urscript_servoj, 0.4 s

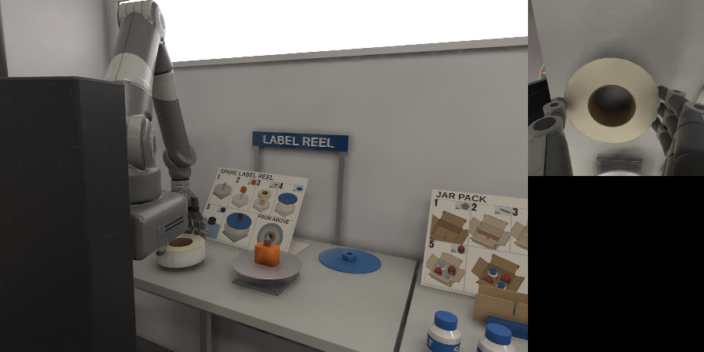R joints -25 37 -13 125 16 24 1, 476 101 74, 0 0 -100, 98 -22 0, 152, tips 0 -96 174, 30 74 178, 0 79 178, -30 74 178. Torso joints 916. Base. Camera -520 -443 484, 95 25 -17, 26 -96 2
servoj([-0.4345, 0.6452, -0.2183, 2.1757, 0.2788, 0.4111, 0.0112])
rq_move(1)
set_thumb([0.000, -0.096, 0.174])
set_index([0.030, 0.074, 0.178])
set_middle([0.000, 0.079, 0.178])
set_ring([-0.030, 0.074, 0.178])
set_torso([0.916])
set_base([0.000, 0.000, 0.0000])

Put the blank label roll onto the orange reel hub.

servoj([-0.3207, 0.4553, -0.3074, 2.2172, 0.1294, 0.5821, -0.1333])
rq_move(26)
set_thumb([0.000, -0.068, 0.183])
set_index([0.030, 0.061, 0.180])
set_middle([0.000, 0.062, 0.180])
set_ring([-0.030, 0.061, 0.180])
set_base([0.000, 0.000, -0.0001])
